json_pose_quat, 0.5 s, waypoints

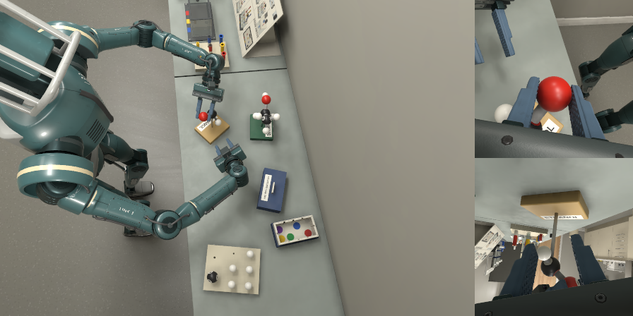R 518 -14 108, -16 83 -54, -88 -36 -30, 40. L 452 88 167, -29 -71 -64, -93 37 0, 35. Base. Camera 430 -539 1292, 11 36 -93, 99 -13 6
{"right": {"position": [0.518, -0.014, 0.108], "rotation": [0.367, -0.766, 0.427, 0.309], "gripper": 0.040}, "left": {"position": [0.452, 0.088, 0.167], "rotation": [0.352, 0.507, -0.750, 0.236], "gripper": 0.035}, "base": [0.000, 0.000, 0.000]}

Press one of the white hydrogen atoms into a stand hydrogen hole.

{"right": {"position": [0.518, -0.154, 0.088], "rotation": [0.199, -0.852, 0.479, 0.072]}, "left": {"position": [0.475, 0.074, 0.168], "rotation": [0.264, 0.709, -0.565, 0.330], "gripper": 0.000}}
